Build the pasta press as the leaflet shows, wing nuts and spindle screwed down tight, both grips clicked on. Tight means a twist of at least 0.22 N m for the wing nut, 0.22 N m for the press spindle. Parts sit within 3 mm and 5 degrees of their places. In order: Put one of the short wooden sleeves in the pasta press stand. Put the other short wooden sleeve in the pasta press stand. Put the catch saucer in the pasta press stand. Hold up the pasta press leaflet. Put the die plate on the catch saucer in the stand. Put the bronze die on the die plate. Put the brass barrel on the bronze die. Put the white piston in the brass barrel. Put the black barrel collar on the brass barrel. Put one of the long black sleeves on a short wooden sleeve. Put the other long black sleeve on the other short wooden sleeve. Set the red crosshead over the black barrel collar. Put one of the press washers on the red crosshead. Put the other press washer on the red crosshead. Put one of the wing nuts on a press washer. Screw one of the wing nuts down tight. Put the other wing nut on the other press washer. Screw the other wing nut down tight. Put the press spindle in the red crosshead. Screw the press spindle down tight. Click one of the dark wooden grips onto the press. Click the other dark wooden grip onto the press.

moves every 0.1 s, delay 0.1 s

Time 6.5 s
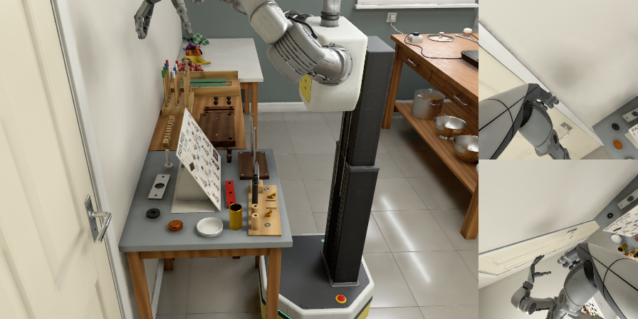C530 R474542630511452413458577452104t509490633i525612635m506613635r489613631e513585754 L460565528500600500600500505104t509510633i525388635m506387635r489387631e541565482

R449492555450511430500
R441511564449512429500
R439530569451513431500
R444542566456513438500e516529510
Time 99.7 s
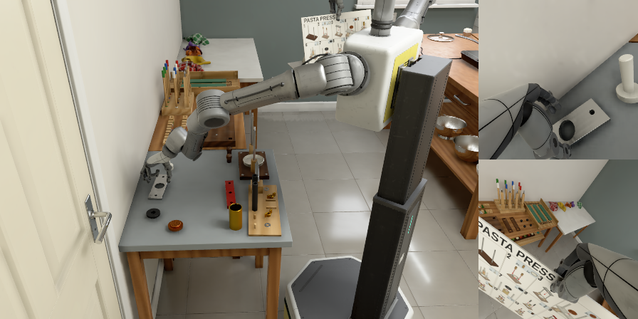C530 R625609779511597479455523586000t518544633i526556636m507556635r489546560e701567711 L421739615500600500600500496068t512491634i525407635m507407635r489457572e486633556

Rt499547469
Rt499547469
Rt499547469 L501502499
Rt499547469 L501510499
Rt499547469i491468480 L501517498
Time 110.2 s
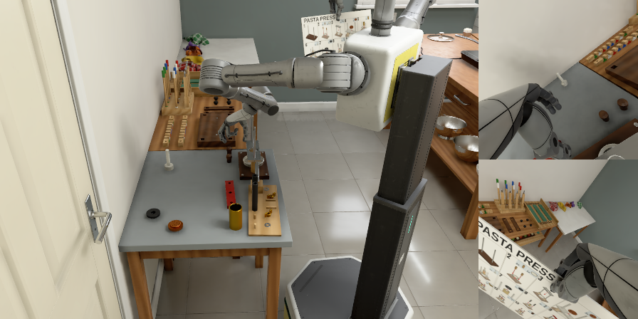C530 R625609779511597479455523586000t517544633i526556636m506556635r489546560e701567711 L499706643501600499600500505069t512491634i526407635m507407635r489457571e487614579

Rt499547469 L473500449e487491451
Rt499547469 L473500449e490491451
Rt499547469 L473499449e493489452
Rt499547469 L473500449e496489452
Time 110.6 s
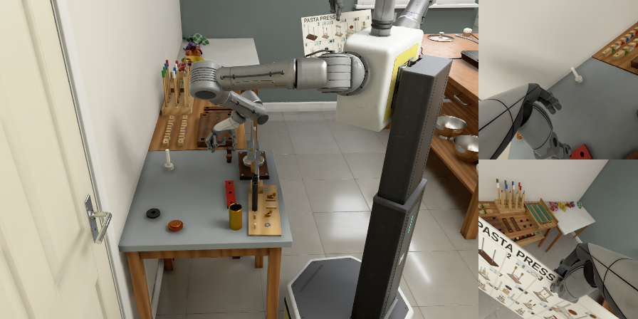C530 R625609779510597479455523586000t517544633i526556636m506556635r489546560e701567711 L488706622500600499600500505069t512491634i526407635m507407635r489457571e482610558

Rt499547469e499507504 L472500449e498488450
Rt499547469 L472499449e501487451
Rt499547469 L473500448e504488451
Rt499547469 L473499449e507488452
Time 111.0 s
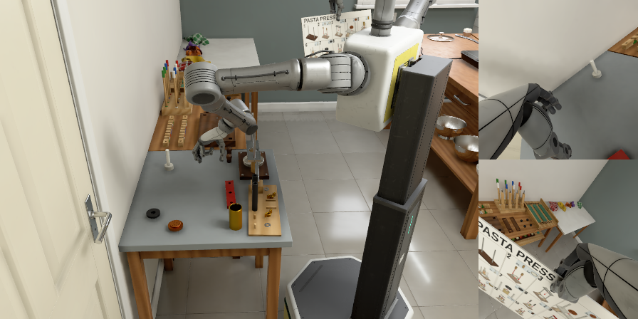C530 R625609778511597479455523586000t517544633i526556636m506556635r489546560e701567711 L476706602500600499600500505069t512491634i526407635m507407635r489457571e481604537

Rt499547469 L472500449e508489453
Rt499547469 L472499449501501501500e512487457
Rt499547469 L473500449
Rt499547469 L473499449
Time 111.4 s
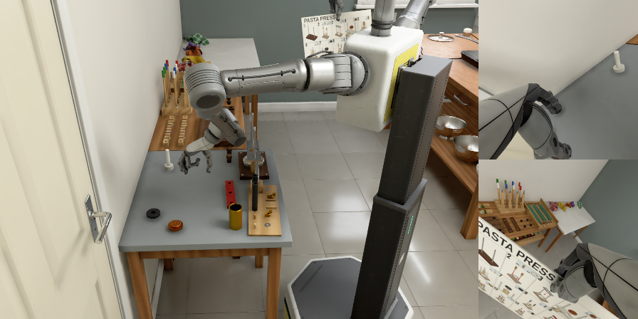C530 R625609779510597479455523586000t517544633i526556636m506556635r489546560e701567711 L465706581500600500600500504069t512491634i526407635m507407635r489457571e485599517

Rt499547469 L472499449
Rt499547469 L473501449e515488469
Rt499547469 L473506451
Rt499547469 L477517457
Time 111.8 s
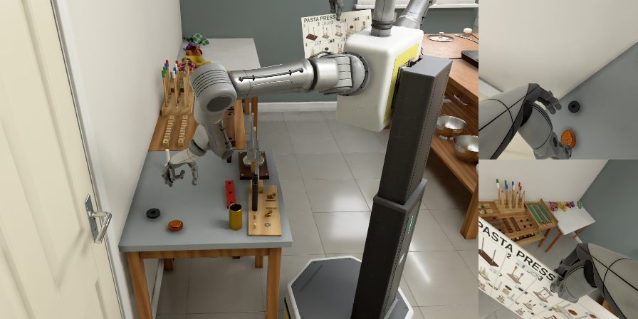C530 R625609778510597479455523586000t517544633i526556636m506556635r489546560e701567712 L454707560500600500600500504069t512491634i526407635m507407635r489457571e491594501

Rt499547469 L484534469
Rt499547469 L491546482e492529511
Rt499547469 L496551493
Rt499547469 L499546499
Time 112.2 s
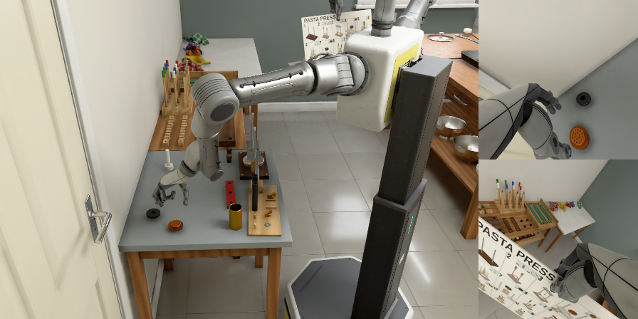C530 R625609778511597479455523586000t517544633i526556636m506556635r489546560e701568712 L447722549500600500600500504069t512491634i526407635m507407635r489457571e493600499

Rt499547469 L502536500e499534507
Rt499547469 L502522499e501525503
Rt499547469 L502510499e501512501
Rt499547469 Le500504501
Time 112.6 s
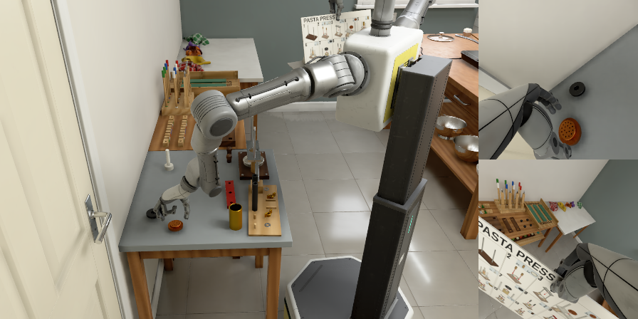C530 R625609778511597479455523586000t517544633i526556636m506556635r489546560e701567712 L447735549500600500600500504069t512491634i526407635m507407635r489457571e491613502

Rt499547469
Rt499547469 L500500499
Rt499547469 L500503499
Rt499547469 L500513499
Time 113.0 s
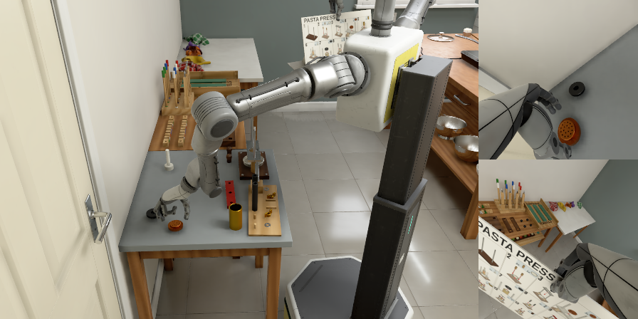C530 R625609778511597479455523586000t517544633i526556636m506556635r489546560e701568712 L447736549500600500600500504069t512491634i526407635m507407635r489457571e492614502

Rt499547469 L500521500
Rt499547469 L500522500
Rt499547469 L501516500
Rt499547469 L501507499
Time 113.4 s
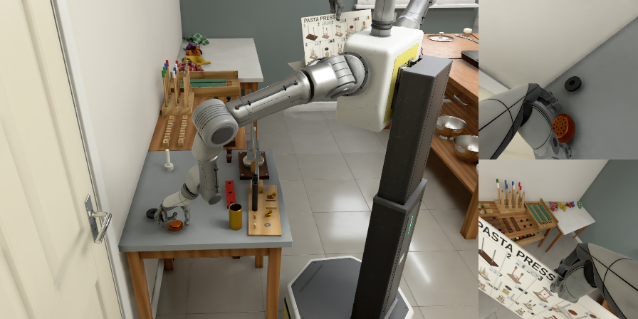C530 R625609778511597479455523586000t517544633i526556636m506556635r489546560e701568712 L447744549500600500600500504069t512491634i526407635m507407635r489457571e492620504

Rt499547469
Rt499547469
Rt499547469
Rt499547469 Lt500497500i500503500m500503500
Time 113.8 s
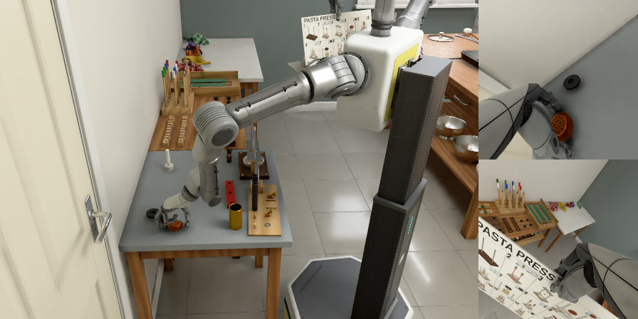C530 R625609778511597479455523586000t517544633i526556636m506556635r489546560e701568712 L447745549500600500600500504069t512491634i526407635m507407635r489457571e492622504

Rt499547469 Lt501495500i500505500m500505500
Rt499547469 Li500505500
Rt499547469 Lt501495500i500505500m500505500
Rt499547469 Lt501496500i500505500m500505500
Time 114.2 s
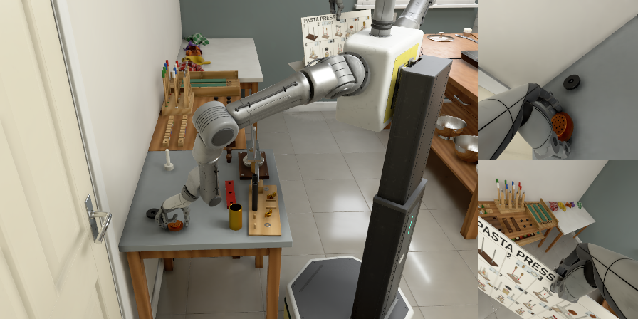C530 R625609778511597479455523586000t517544633i526556636m506556635r489546560e701568712 L447745549500600500600500504060t512487634i526411635m507412635r489457571e492622504

Rt499547469 Lt501496500i500505500m500505500
Rt499547469 Lt501496500i500505500m500505500
Rt499547469 Lt500501500i500505500m500501500
Rt499547469 Li500505500
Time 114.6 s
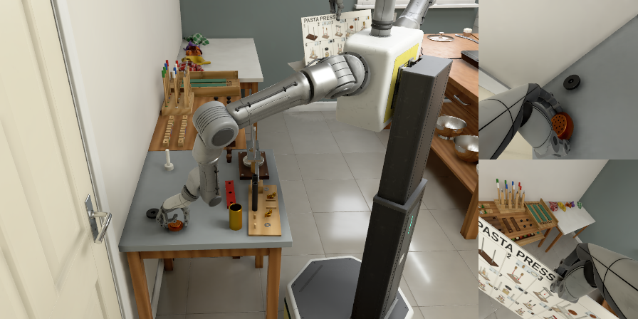C530 R625609778511597479455523586000t517544633i526556636m507556635r489546560e701568712 L447745549500600500600500504052t513485634i526417635m507416636r489457571e492622504

Rt499547469 Lt500493500i500502500m500503499r500500499
Rt499547469 Lt501483498i499505499m500507498r500500497
Rt499547469 Lt502475496i499508498m499511497
Rt499547469 L501498500t502477496i499509498r500500497
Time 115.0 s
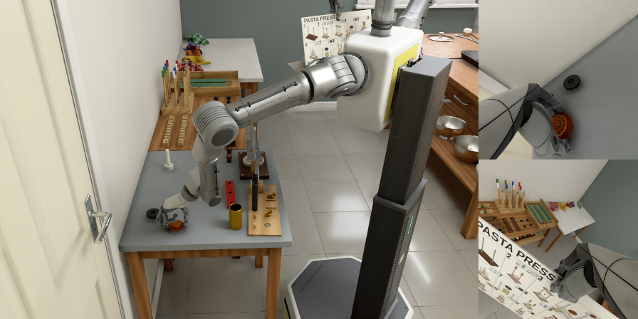C530 R625609778511597479455523586000t517544633i526556636m507556635r489546560e701568712 L447745549500600500600500504050t513483634i526418635m507417635r489457570e492622504

Rt499547469 L501493501t502477496i499512498m500512497r500500497
Rt499547469 L504488507t501478496r500500497
Rt499547469 L509486517t501478496r500500497e495492508
Rt499547469 L515486529t501477495i498511498r500500497e492495516
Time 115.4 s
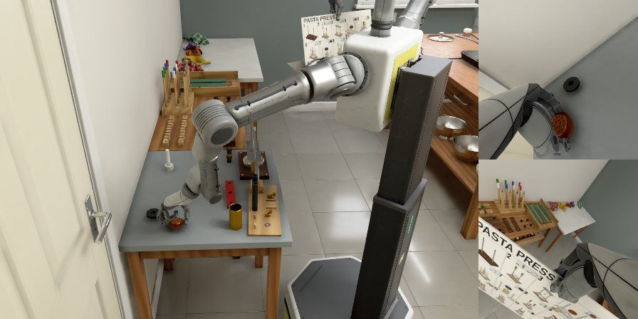C530 R625609778511597479455523586000t517544633i526556636m507556635r489546560e701568712 L448742552500600500600500504049t513483634i526419635m507417635r489456566e492620504

Rt499547469 L520486540t502477495r500499497e491499521
Rt499547469 L524486547t502477495r500499497e490501526
Rt499547469 L525485550t501477496e490502529
Rt499547469m498478486 L525485551t501477496r500499498e491504530
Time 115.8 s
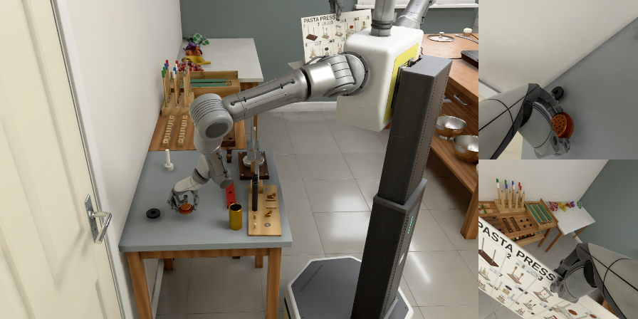C530 R625609778511597479455523586000t517544633i526556636m506556635r489546560e701567712 L457737569500600500600500504049t513483634i526419635m507417635r489456562e488619511

Rt499547469 L526486551t501477496e492507533
Rt499547469 L526486551t501477495r500499499e492506537
Rt499547469 L525486550t501477495r499498499e493505539
Rt499547469 L525485550t501477495e494504542
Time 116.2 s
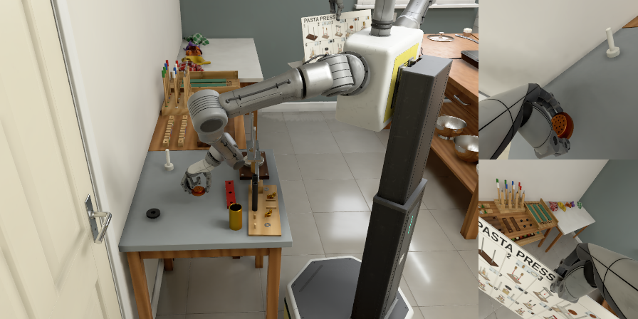C530 R625609778511597479455523586000t518544633i526556636m507556635r489546560e701567711 L467731590500600500600500504049t513483634i526419635m507417635r489454561e485621524

Rt499547469 L525485550t501477496e496505542
Rt499547469 L525485551t501477496e498506543
Rt499547469 L525486550t501477496e500506544
Rt499547469 L526486550t501477496e502505546
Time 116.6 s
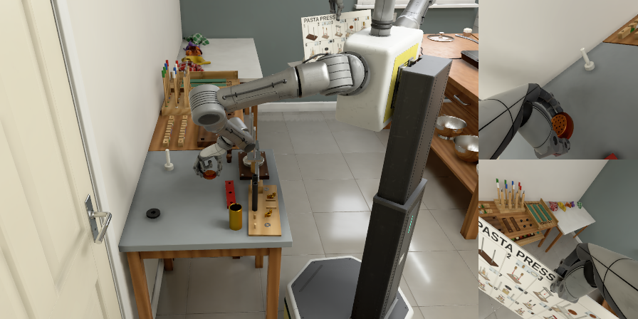C530 R625609779511597479455523586000t518544633i526556636m507556635r489546560e701567711 L477726611500600500600500505049t513483634i526419635m507417635r488453560e483623541

Rt499547469 L525485550t501477495e505506547
Rt499547469 L525485550t501477495e507504548
Rt499547469 L525485550t501477496e509502548
Rt499547469 L526485549t501477496e512503549
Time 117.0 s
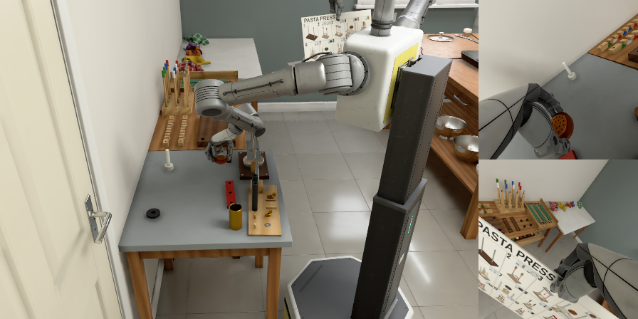C530 R625609779511597479455523586000t518544633i526556636m507556635r489546560e701567711 L487721633500600500600500505049t513483634i526419635m507417635r488453560e485625560

Rt499547469 L527485549t501477496e515503548
Rt499547469 L531487545t501477496e517504546
Rt499547469 L539490536t501477495e519507542
Rt499547469 L548495524t501477495e520511537
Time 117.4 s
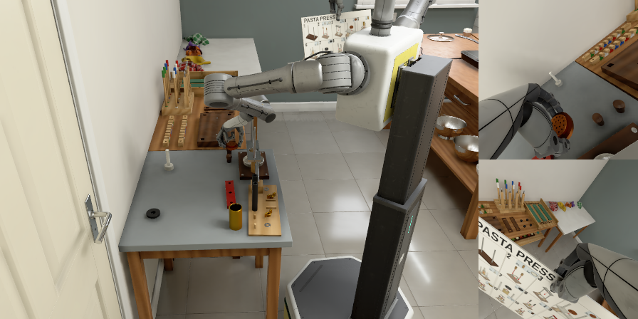C530 R625609779511597479455523586000t518544633i526556636m507556635r489546560e701567711 L499716653500600500600500505049t513483634i526419635m507417635r488453560e490626579

Rt499547469 L552499513t501477496e520513530
Rt499547469 L547503504t501477496e518515523
Rt499547469 L533509500t501477496e515515515
Rt499547469 L517511499t501477496e510512509
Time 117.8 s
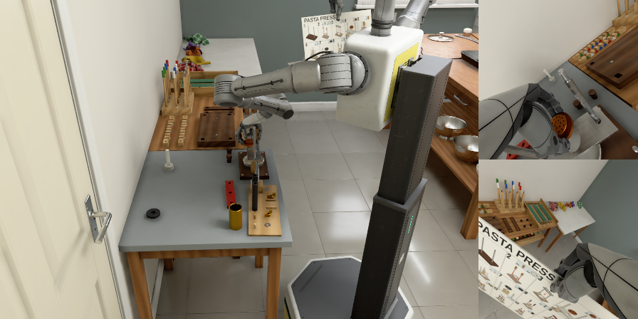C530 R625609779511597479455523586000t518544633i526556636m507556635r489546560e701567711 L519717658499600500600501504049t513483634i526419635m507417635r488453560e498631591

Rt499547469 L506506499t501477496
Rt499547469 Lt501477495
Rt499547469 Lt501477495
Rt499547469 Lt501477496
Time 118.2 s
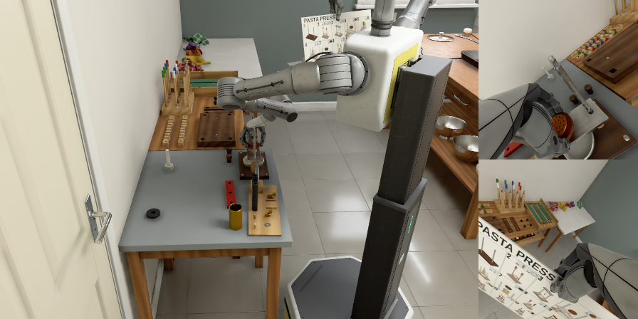C530 R625609779511597479455523586000t518544633i526556636m507556635r489546560e701567711 L521719658500600500600500505049t513483634i526419635m507417635r488453560e500634593

Rt499547469 L500499498t501477496
Rt499547469 L500502497499500500500t501477496
Rt499547469 L499505497t501477496
Rt499547469 L500506498t501477496
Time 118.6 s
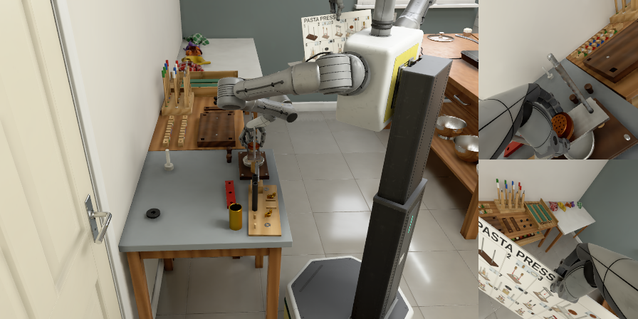C530 R625609779511597479455523586000t518544633i526556636m507556635r489546560e701567711 L521720658500600499600500505049t513483634i526419635m507417635r488453560e500635593

Rt499547469 L500505498t501477496
Rt499547469i491467479 L500505498t501477496
Rt499547469 L500504498t501477496
Rt499547469 L501502498t501477496
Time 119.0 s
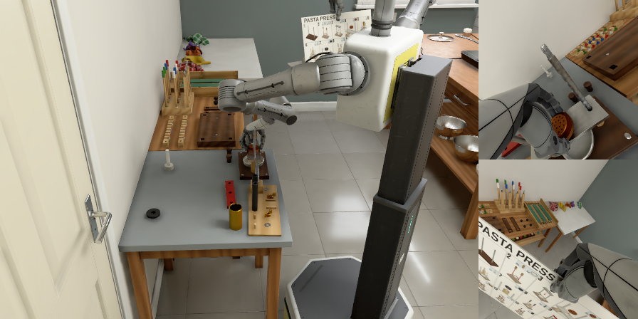C530 R625609779511597479455523586000t517544633i526556636m507556635r489546560e701567711 L521723658500600499600500505049t513483634i526419635m507417635r488453560e501636593

Rt499547469 Lt501477496m499511498
Rt499547469 Lt501477496
Rt499547469 Lt501477495
Rt499547469 L500500499t500486498i499507499m500507498
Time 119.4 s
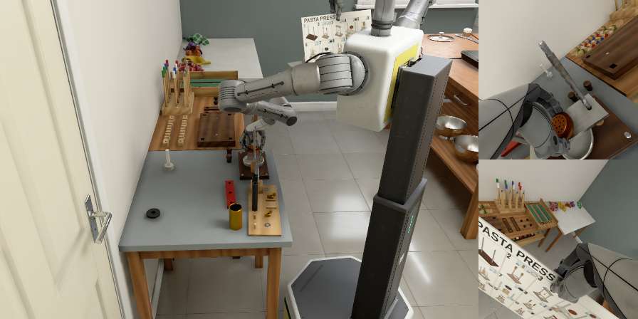C530 R625609779511597479455523586000t517544633i526556636m507556635r489546560e701567711 L521724658500600499600500504049t513483634i526419635m506417635r488453560e501637593

Rt499547469 Lt500498500i500501500m500501500
Rt499547469 Lt500501500i500499500m500499500
Rt499547469
Rt499547469 Lt500500499i500499500m500499500
Rt499547469 Lt500501500i500499500m500499500
Rt499547469 Lt499503500i500495500m501495500
Rt499547469 Lt499506500i500490500m500493500r500502504
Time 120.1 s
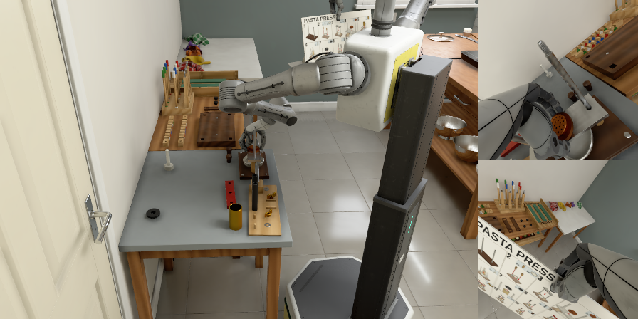C530 R625609779511597479455523586000t517544633i526556636m507556635r489546560e701567711 L521724658500600499600500504054t513486634i526417635m506415636r488453560e501637593

Rt499547469 Li500490500m500493500r501503507
Rt499547469 Lt500503500i500495500r501502508
Rt499547469 Lr501501507
Rt499547469 Li500501500
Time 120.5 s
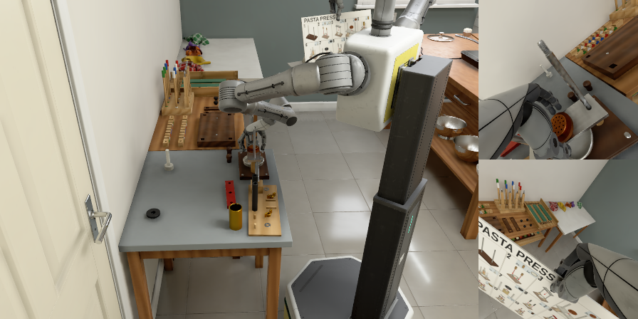C530 R625609779511597479455523586000t517544633i526556636m507556635r489546560e701567711 L521724658500600499600500504068t512491634i526407635m507408636r489456567e501637593

Rt499547469 L500495499t500499500r500501503
Rt499547469 L500488499
Rt499547469 L500478498e495486502
Rt499547469 L499467497e492479501
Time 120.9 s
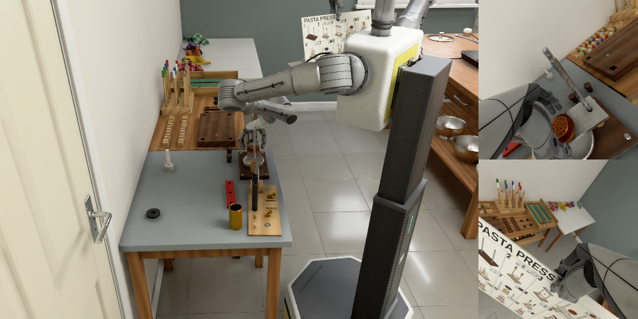C530 R625609779511597479455523586000t517544633i526556636m507556635r489546560e701567711 L521721658500600499600500504067t512491634i526408635m507408636r490457571e501636593

Rt499547469 L491464493e487476494
Rt499547469 L475474483e481479480
Rt499547469 L461487473e478484468
Rt499547469 L453495468e478485462
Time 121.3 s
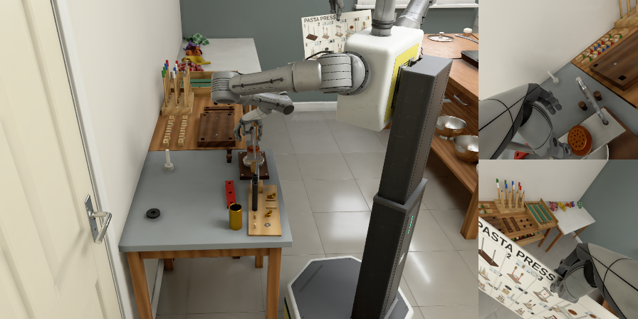C530 R625609779510597479455523586000t517544633i526556636m507556635r489546560e701567711 L514709654500600499600500504067t512490634i526408635m507408636r489457571e495627589

Rt499547469 L452499467500503500500e479483459
Rt499547469 L452499468500509500500
Rt499547469 L454499467500514500500
Rt499547469 L458499463500517500500e485480446
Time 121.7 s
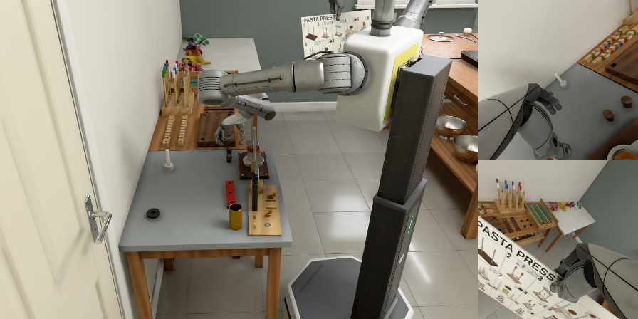C530 R625609779511597479455523586000t517544633i525556636m507556635r489546560e701567711 L495709641500600499600500496067t512490634i526408635m507408636r489457571e486620571

Rt499547469 L464499457501519500500e489481443
Rt499547469 L474499451501520500500e492480438
Rt499547469 L485500446501519500500e497483436
Rt499547469 L498499445501519500500e502485438
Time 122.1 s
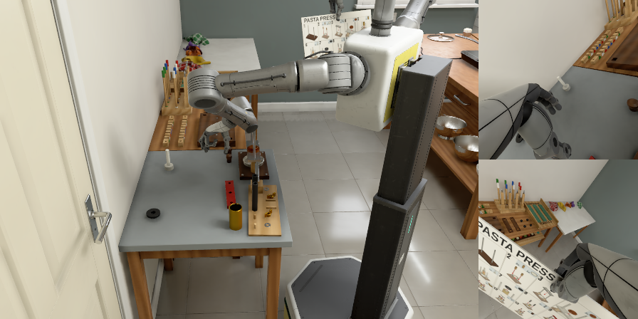C530 R625609779510597479455523586000t517544633i525556636m507556635r489546560e701567711 L481709623499600499595500469067t512490634i526408635m507408636r489457571e481612547

Rt499547469 L508499445501519499500
Rt499547469 L516501445500518499500
Rt499547469 L519500445500515499500
Rt499547469 L521500446500510499500e516491449
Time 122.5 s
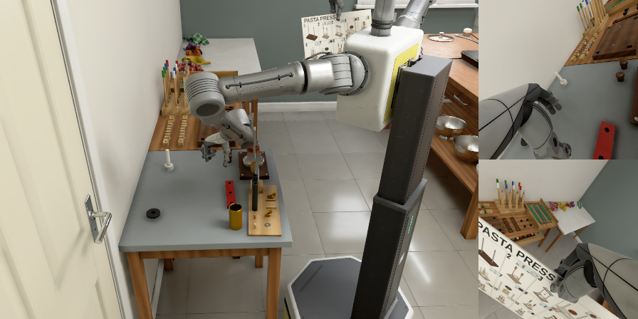C530 R625609778510597479455523586000t517544633i525556636m507556635r489546560e701567711 L485709601499600500584500446067t512490634i526408635m507408636r489457571e484607522

Rt499547469 L520502447501506499500e517491456
Rt499547469 L519508452
Rt499547469 L515514460
Rt499547469 L509519476
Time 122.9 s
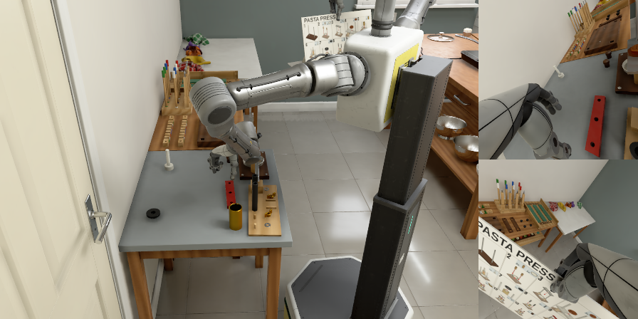C530 R625609778510597479455523586000t517544633i525556636m507556635r489546560e701568712 L493711581500600500579500439067t512490634i526408635m507408636r489457571e491604502

Rt499547469 L503517490
Rt499547469 L501510498
Rt499547469
Rt499547469
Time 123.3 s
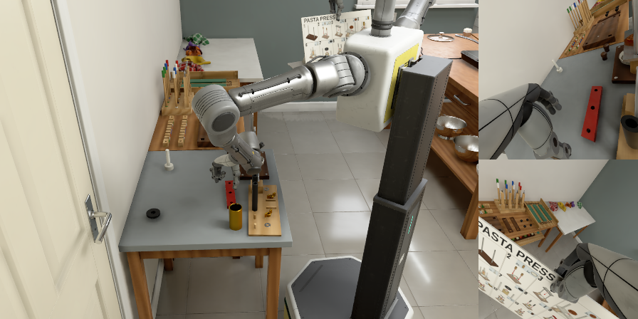C530 R625609779511597479455523586000t517544633i525556636m507556635r489546560e701568712 L495716577500600500579500439067t512490634i526408635m507408636r489457571e493608499

Rt499547469
Rt499547469 B500499503
Rt499547469 L500500499 B503495513
Rt499547469 B506489530
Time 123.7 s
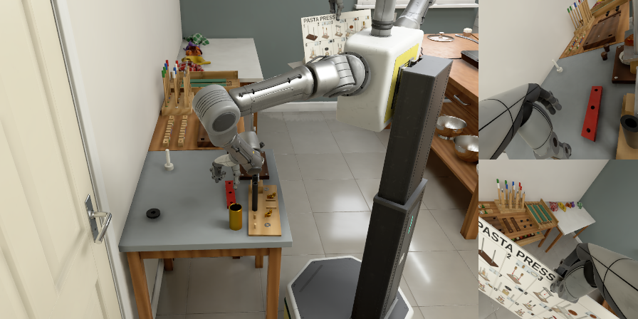C530 R624609778511597480455523586000t517544633i525556636m507556635r489546560e700568712 L495716576500600500580500440067t512490634i526408635m507408636r489457571e493608498

Rt499547469 B510482547
Rt499547469 B512478560
Rt499547469 B514475568
Rt499547469 B515475570
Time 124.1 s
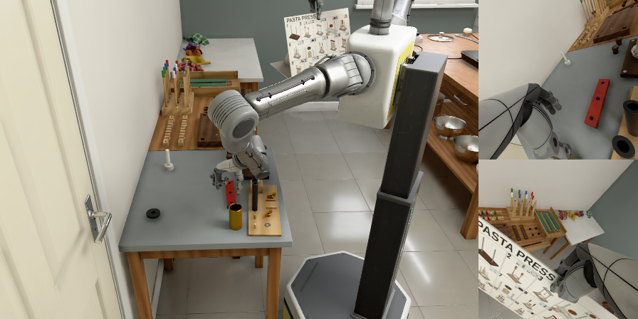C530 R597609784514597481443523579000t517544633i525556636m507556635r489546560e685569727 L497716566500600500588500452067t512490634i526408635m507408636r489457571e504608490

Rt499547469 B514476565
Rt499547469 B511480555
Rt499547469 B508485541
Rt499547469 B505492524
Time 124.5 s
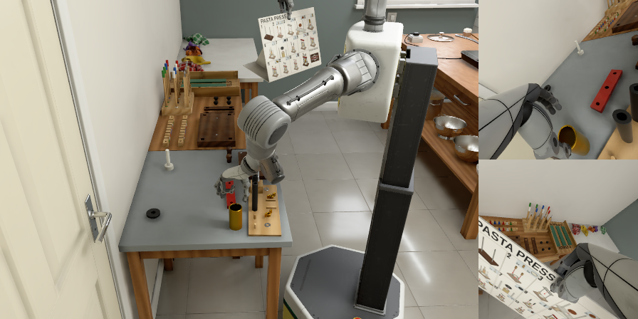C530 R562609786517597484430523568000t517544633i525556636m507556635r489546560e658568746 L503716554500600500595500468067t512490634i526408635m507408636r489457571e524608479

Rt499547469
Rt499547469
Rt499547469
Rt499547469
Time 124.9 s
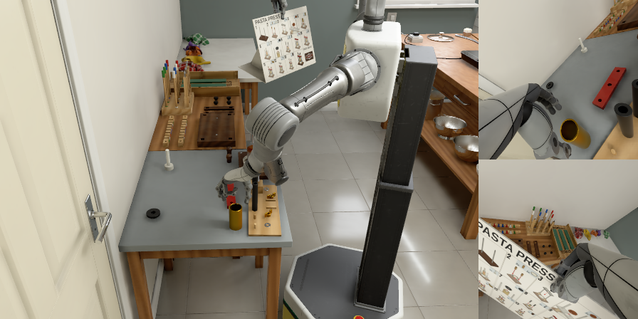C530 R557609785517597484428523566000t517544633i525556636m507556635r489546560e651567749 L504716551500600500595500470067t512490634i526408635m507408636r489457571e529608477

Rt499547469
Rt499547469
Rt499547469
Rt499547469
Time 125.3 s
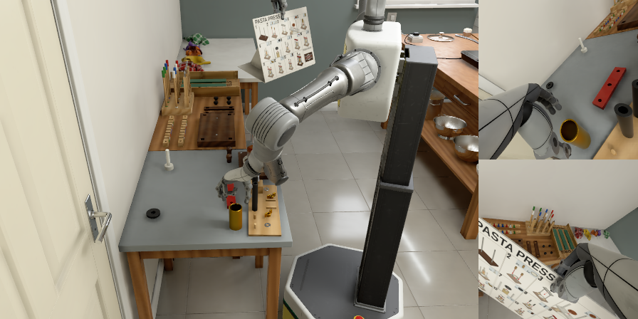C530 R557609786517597484428523566000t517544633i525556636m507556635r489546560e651568749 L504716551500600500595500470067t512490634i526408635m507408636r489457571e529608477

Rt499547469
Rt499547469
Rt499547469 Lt500498500i500502500m500502500
Rt499547469 L500501500t500496500
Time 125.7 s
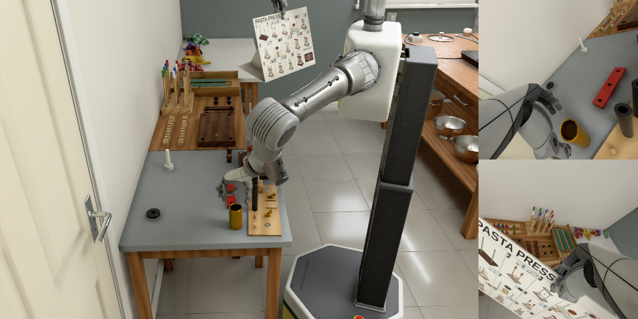C530 R557609785517597484428523566000t517544633i525556636m507556635r489546560e651568749 L504716551500600500595500470067t512490634i526408635m507408636r489457571e529608477

Rt499547469 L501503501t501489500i499505500m500505499r500500498
Rt499547469 L501506501t500498500i500501500m500501500r499500500
Rt499547469 L501507500t500502500
Rt499547469 Lr500500501
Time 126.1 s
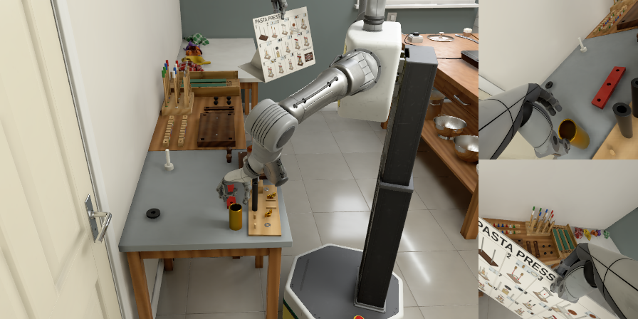C530 R557609786517597484428523566000t517544633i525556636m507556635r489546560e651568749 L504718552500600500595500470057t513484634i525411635m507411635r489457570e528609478

Rt499547469
Rt499547469
Rt499547469 L501500499
Rt499547469
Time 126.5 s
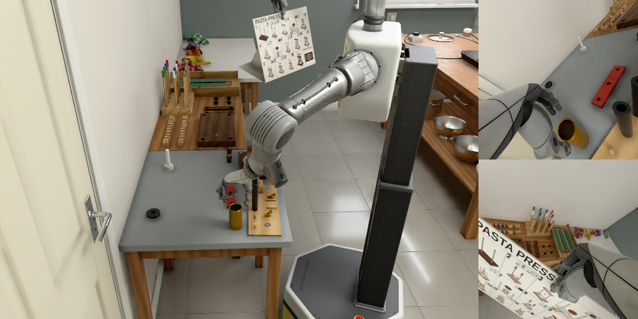C530 R557609786517597484428523566000t517544633i525556636m507556635r489546560e651568749 L504719552500600500595500470062t512488634i526410635m507410636r489457571e528610478

Rt499547469
Rt499547469 L500503499
Rt499547469 L500510499
Rt499547469 L500516499
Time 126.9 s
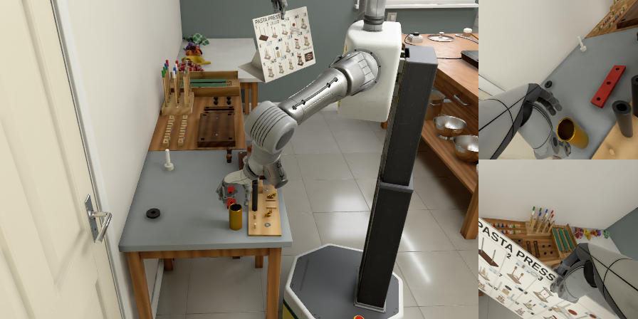C530 R557609786517597484428523566000t517544633i525556636m507556635r489546560e651568749 L504720552500600500595500470062t512488634i526410635m507410636r489457571e528611478

Rt499547469 L500519498
Rt499547469 L501517498
Rt499547469 L501514499e494508507
Rt499547469 L501509499e496507506
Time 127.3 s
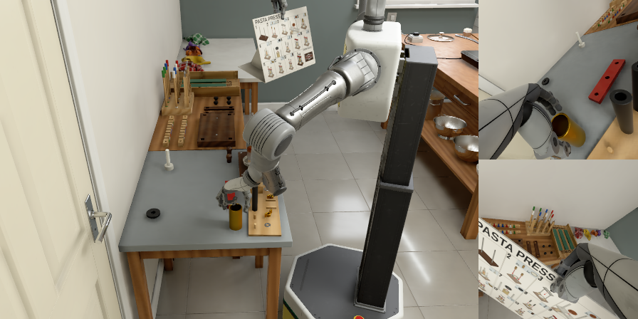C530 R557609786517597484428523566000t517544633i525556636m507556635r489546560e651568749 L503727552500600500595500470062t512488634i526410635m507410636r489457571e527616480

Rt499547469
Rt499547469 L501500499499501500500
Rt499547469
Rt499547469 L501499499500500500500
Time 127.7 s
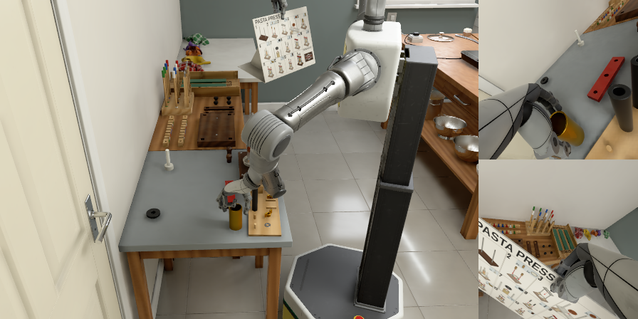C530 R557609786517597484428523566000t517544633i525556636m507556635r489546560e651568749 L503729552500600500595500469062t512488634i526410635m507410636r489457571e526617481

Rt499547469 Lt501496500i500504500m500504500
Rt499547469 Lt501494500i500505500m500505500
Rt499547469 Li500505500m500505500
Rt499547469 Lt501496500i500505500m500505500
